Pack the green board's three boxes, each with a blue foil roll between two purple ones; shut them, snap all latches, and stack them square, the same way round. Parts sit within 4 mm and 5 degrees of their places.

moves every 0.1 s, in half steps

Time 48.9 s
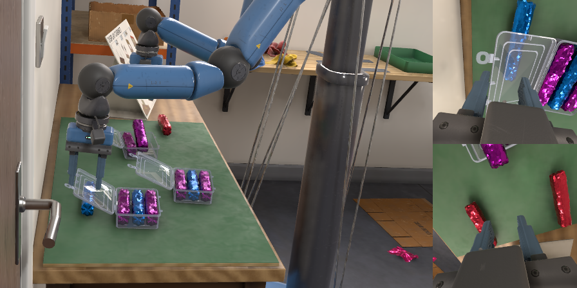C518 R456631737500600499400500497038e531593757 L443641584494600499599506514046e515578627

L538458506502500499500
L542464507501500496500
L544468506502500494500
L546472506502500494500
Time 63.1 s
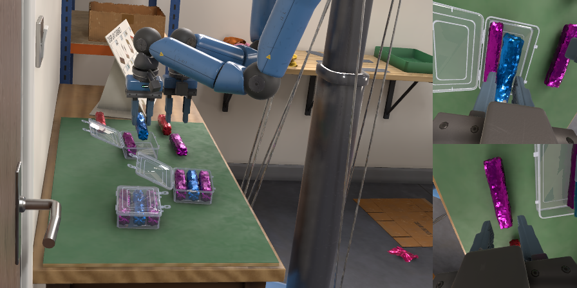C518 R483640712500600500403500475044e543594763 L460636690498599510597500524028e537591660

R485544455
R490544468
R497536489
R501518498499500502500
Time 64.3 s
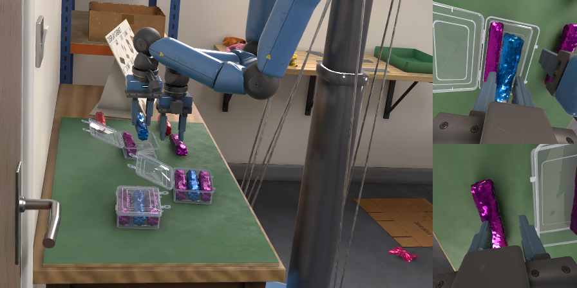C518 R481650705500600500403500476043e539594760 L460636690498599510597500524028e537591660

R517502505
R521506506
R521508506
R514508504
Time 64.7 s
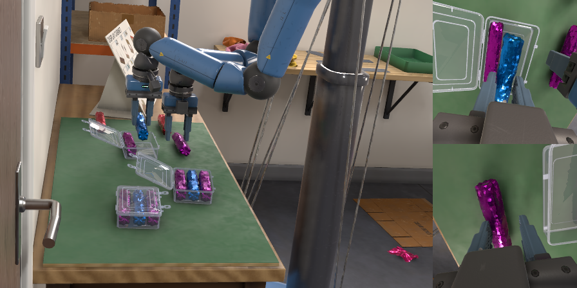C518 R485651706500600500403500476044e542594763 L460636690498599510597500524028e537591660

R504504501
R500494500
R496486499
R488484497
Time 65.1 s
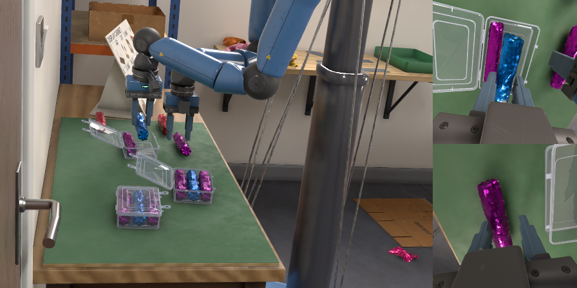C518 R486649706500600500403500476043e542594763 L460636690498599510597500524028e537591660

R481490495
R486500496
R496508499
R500508500
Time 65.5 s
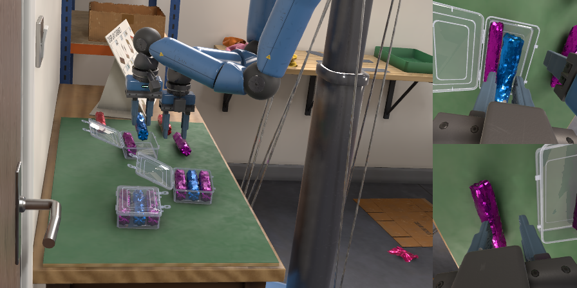C518 R483649705500600500403500476043e540594761 L460636690498599510597500524028e537591660

R504504501
R514502504
R523502506
R527506507
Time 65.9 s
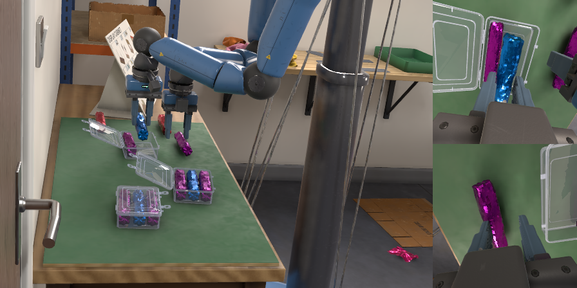C518 R485649706500600500403500476043e542594763 L460636690498599510597500524028e537591660

R527510507
R515510504
R504504501
R500494500
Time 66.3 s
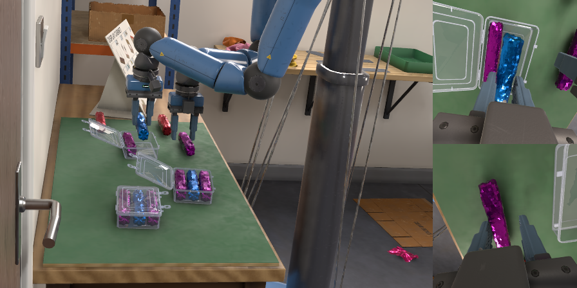C518 R489650707500600500403500476044e544593765 L460636690498599510597500524028e537591660

R499482502500500500497
R504464516
R509450527500500500497
R510448532
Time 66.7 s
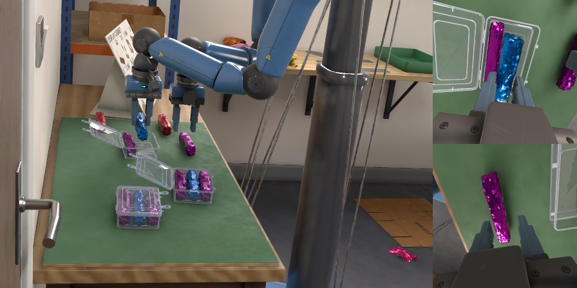C518 R490643710500600500403500476040e546593767 L460636689498599510597500524028e537591660

R509454529
R506474516
hold
R498500499502500501497
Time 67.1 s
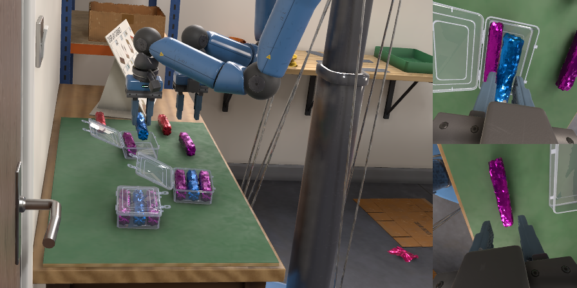C518 R491636714500600500403500476040e548593768 L460636690498599510597500524028e537591660

hold
hold
L497514518
R502502499 L494528531
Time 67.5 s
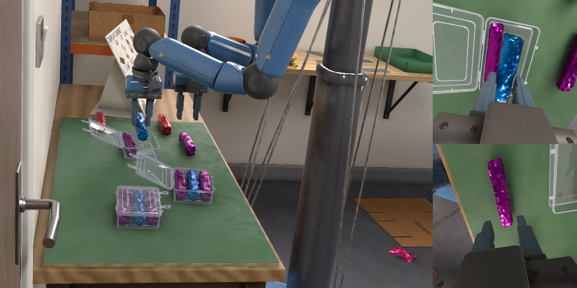C518 R491636714500600501403500476037e547593768 L460637691498599510597500524028e536591661

R503516490 L496528522
R505532483498500499497 L498522506
R507548475 L501518496
R507558473 L502518492
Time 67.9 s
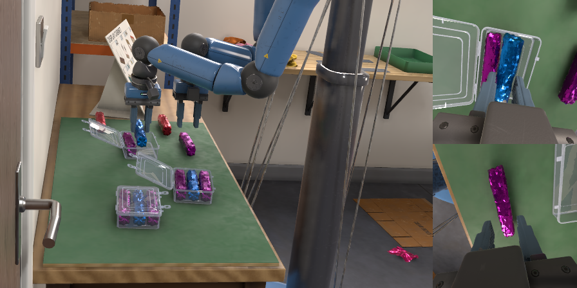C518 R492643711500600500403500476037e547593768 L459643694498599510597500524028e536590661

R505550481 L502518494498500499500
R502536492 L501516498496500501500
R501520498500500500497 L499514504490500499500
L500512506485500496505
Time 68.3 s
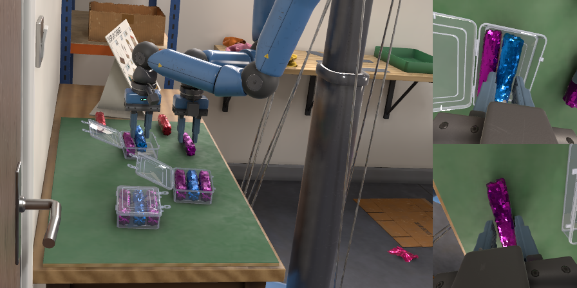C518 R492652708500600500403500476031e546593768 L459647693498600506597500524028e536590662

R500500500500500500497 L499506504488498497500
L499504502494500498500
R502500501500500500497 L500502500498500499500
hold
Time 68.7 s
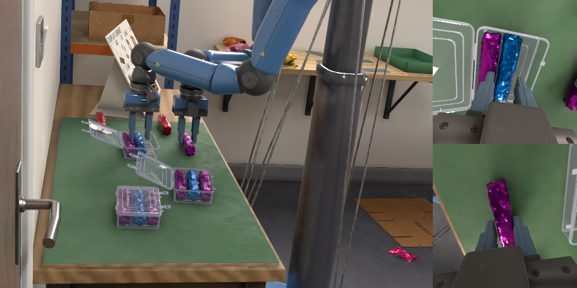C518 R492652708500600500403500476028e546593768 L459648694500600500597500524033e533589664

R500500500500500500497
R500500500500500500497
hold
R500494500500500500497 L501496498
R500474500 L501474498
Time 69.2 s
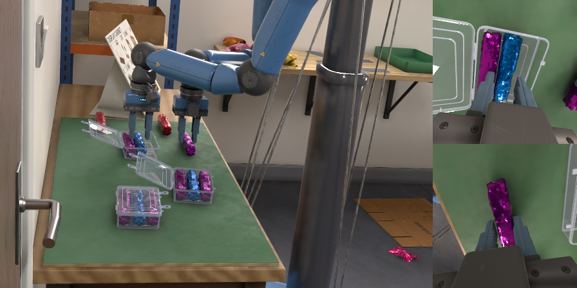C518 R493651708500600500403500476028e546593768 L459648694500600500597500524033e534590664

R492454498498500499500 L503454490
R458448487494500498500 L514456456500498500500
R422454475492500498500 L526466418500494500505
R403462468490500497500 L530474396500492500500
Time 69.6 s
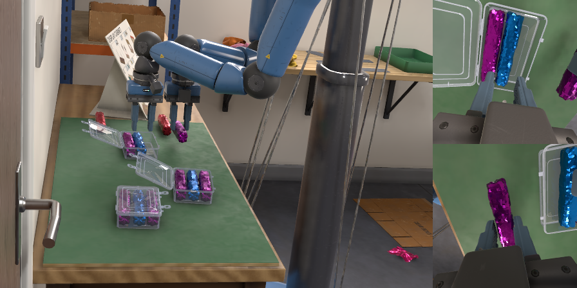C518 R484641705501600496403500476028e540594761 L462639684499600500597501526033e538591660

R403470468490500497500 L532480388501492498500
R422478475492500498500 L532482388499492498500
R446484484 L533480391498492499500
R475490493498500501500 L534478395498494499500
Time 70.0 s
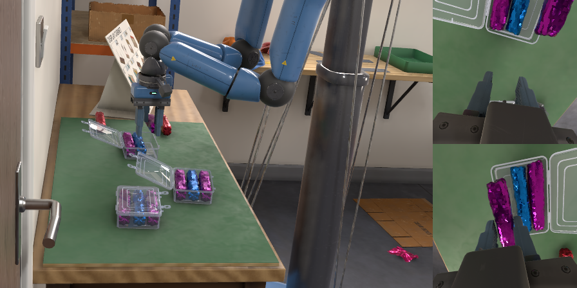C518 R466636699503600491403501476028e528593752 L469634660500600501595500532038e547593654

L533480401498494499500
R502498501 L525484422498494499500
L517490444498496499500
L506496470
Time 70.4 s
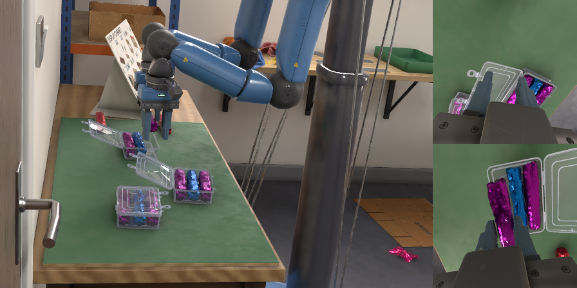C518 R465636699502599490403500476028e527593751 L474631644500600501593500536038e551593652

hold
L500500500
hold
R502502499 L500496500500498500497
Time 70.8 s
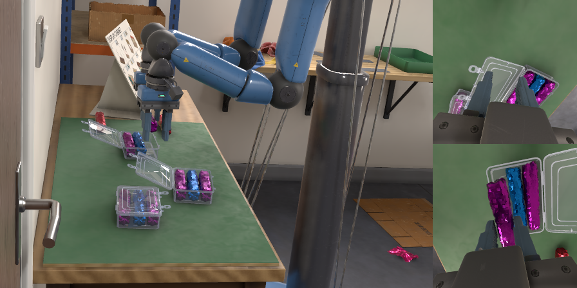C518 R465636699502599490403500476028e527593751 L475630641500600500593500536038e551593652

R504514485500502500500 L497482495498492506500
R507528473 L490470489497482510500
R505528481 L482484481495460505500
R502522494 L477508471495438497497
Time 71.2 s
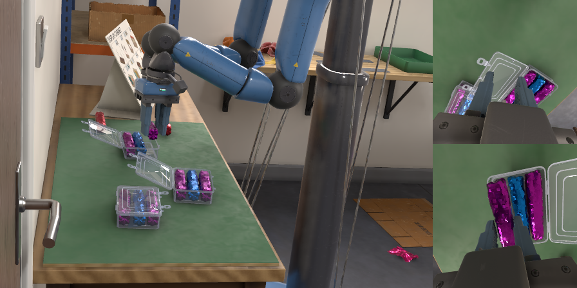C518 R466640696502599490403500477028e527593751 L473626640496600498589505546035e550593652

R499520504 L472520466495430495500
R497520510 L470520465492428498497
R498518506502500501500 L471520468491426502500
R502514501504500501500 L472520466490428506497
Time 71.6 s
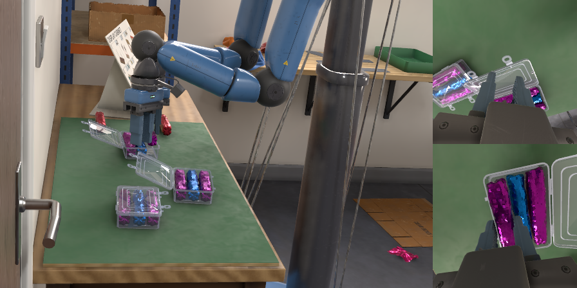C518 R466645697502599490403500477028e528593751 L467631632501600492552506585029e542592650

R505514497510500503500 L472518466490430508500
R503514495515500504505 L475518469492434508497
R501510496512500503500 L480514476494450509500
R500504500506500500500 L486508484495466505497
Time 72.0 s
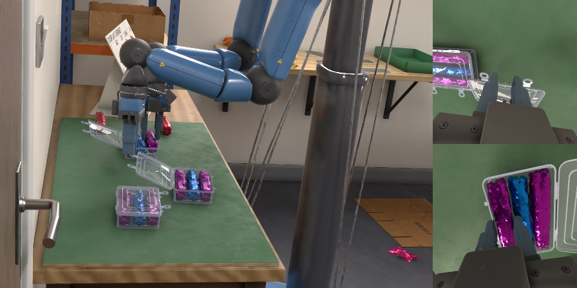C518 R467648696500600499403500477033e527592749 L460635624501599485499515599023e537591649

L494502492497482503500
hold
L502500501500500500500
hold
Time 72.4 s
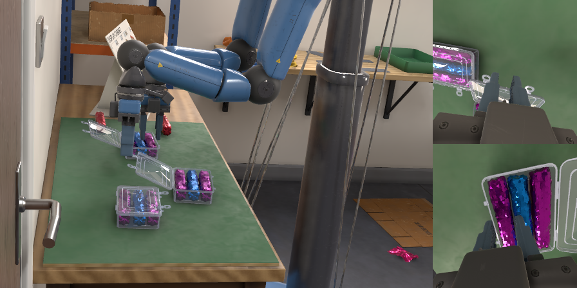C518 R467648696501600500403501477033e526592749 L460636623501599484491516598020e536591649

hold
R500496500 L500500500500500500497
R500472500 L499500502500500500497
R498446499500504500500
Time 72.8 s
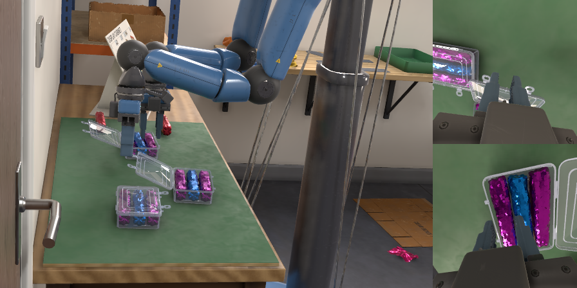C518 R467646696501600500403501477033e526592749 L459636623501599484491516598020e536591649

R483428495500518500500
R461424490500536500497
R438456484500558500500
R420494481500574500500
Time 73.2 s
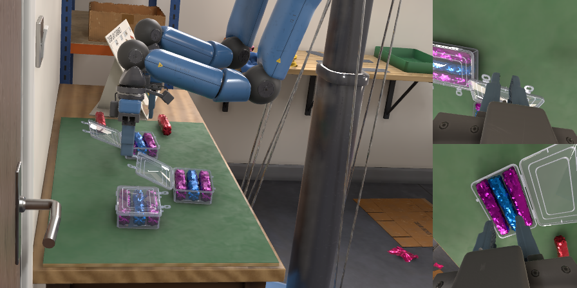C518 R458632694500600500400500504033e519590743 L460636624501599484491516598017e536591649

R413508479500580500500
R412508481500582500497
R414508481499584502500
R416508480499582502497
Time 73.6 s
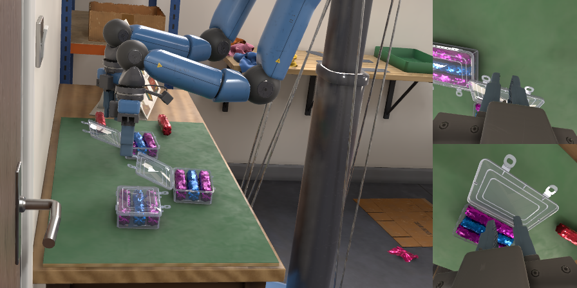C518 R439634689501600500422501563027e504583735 L459636623501599484491516598017e536591649

R416508480499582502500
R420508481499576502497
R436506483500560500500
R456504488500542500497
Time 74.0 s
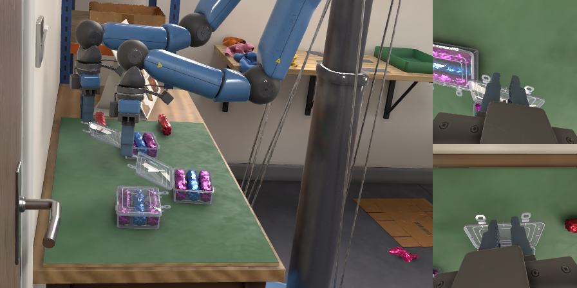C518 R422636685501600500467500594021e489573728 L459636623501599484491516598017e536591649

R479502494499522502500
R494500498
hold
R502498501500500500500
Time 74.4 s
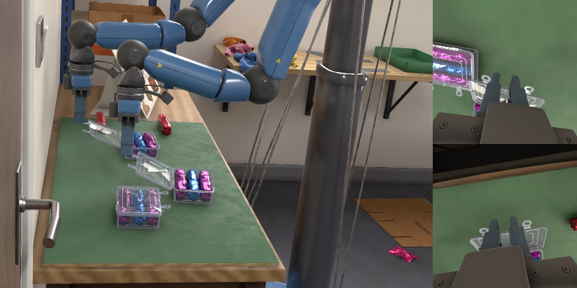C518 R419636684500600500477500597018e486570727 L460636624501599484491516598017e536591649

hold
R500504500 L500504500
R504526499 L502524501
R507548498500498500500 L504546501
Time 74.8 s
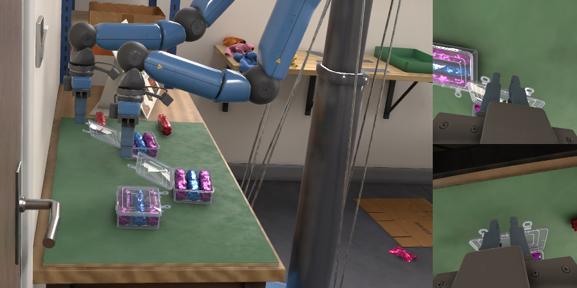C518 R419639684500600500477500597018e486570727 L460638623501599484491516598017e537591649

R509558498 L506556500
R508554500 L506554500
R510528501 L510528501
R512496503 L514496502
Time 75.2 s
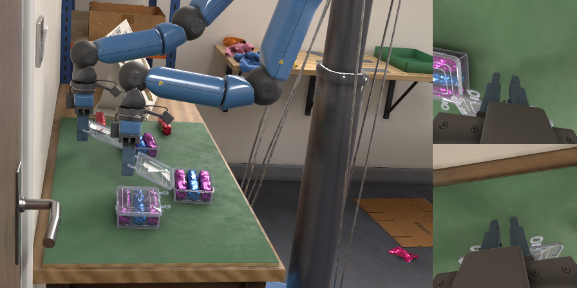C518 R421649684500600500476500597018e486569726 L461648623501599484491516598017e539591649

R515470504 L520472503
R521456506 L522458502
R525452507 L526454503
R529454508 L528456503
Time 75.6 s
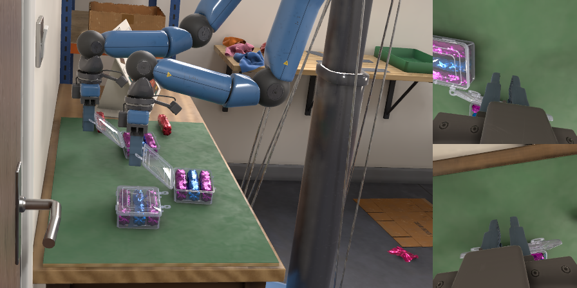C518 R425642685500600500476500597018e492575729 L465642624501599484491516598017e543592650

R531458508 L531460502
R531462508 L532464502
R535468509 L534468503
R539472510 L539472502
